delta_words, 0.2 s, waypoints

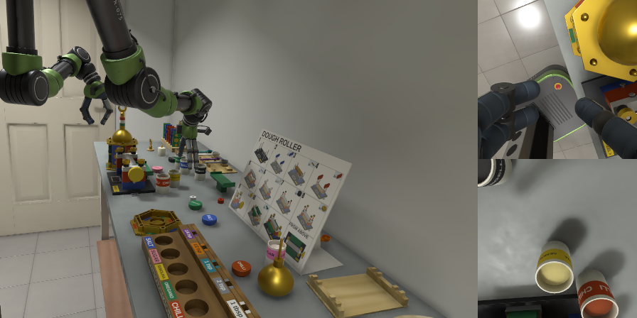R -163 351 1202, -2 100 -1, 44 0 -90, 126, tips 0 -81 142, 12 80 143, -12 81 143. L -534 254 1301, 0 100 0, 100 0 1, 28, tips 0 23 145, 12 -22 147, -12 -22 146. Base. Camera 456, 3 26 96, 100 -10 0

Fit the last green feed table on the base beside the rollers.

R right 78 down 5 near 6 tipaway 2 tipright 4t500500500i500500500m500500500 L right 0 open 1t500500500i500500500m500500500
